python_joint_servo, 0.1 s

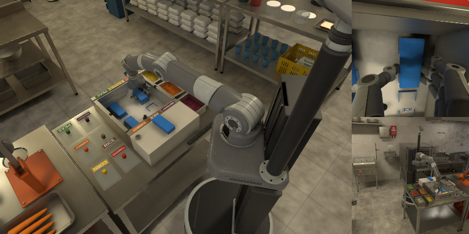R joints 31 81 -12 41 -10 62 72, 674 -463 850, 1 -14 -99, -57 -82 11, 50, tips 0 -37 176, 30 36 178, 0 36 178, -30 35 178. Torso joints 891. Base. Camera 144 606 1929, 18 -64 -75, -98 -21 -5
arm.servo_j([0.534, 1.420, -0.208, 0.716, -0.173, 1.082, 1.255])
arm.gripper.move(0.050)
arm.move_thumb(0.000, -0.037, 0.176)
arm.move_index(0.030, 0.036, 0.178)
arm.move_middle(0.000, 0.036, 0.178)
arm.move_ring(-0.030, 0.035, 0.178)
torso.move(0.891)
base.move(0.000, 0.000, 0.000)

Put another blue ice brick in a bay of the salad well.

arm.servo_j([0.535, 1.437, -0.208, 0.701, -0.171, 1.079, 1.257])
arm.gripper.move(0.036)
arm.move_thumb(0.000, -0.032, 0.176)
arm.move_index(0.030, 0.033, 0.178)
arm.move_middle(0.000, 0.034, 0.178)
arm.move_ring(-0.030, 0.032, 0.178)
